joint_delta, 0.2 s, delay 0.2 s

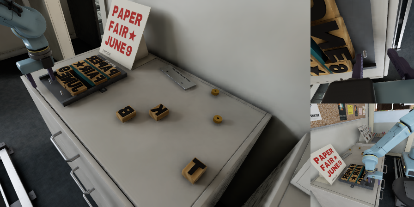R joints -66 53 -31 91 20 54 96, 446 418 26, 0 0 -100, -100 -1 0, 55. Torso joints 409. Base. Camera 305 -266 434, 53 52 -67, 71 -70 2

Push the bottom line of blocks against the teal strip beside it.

R528494503513502490473500 B500500500
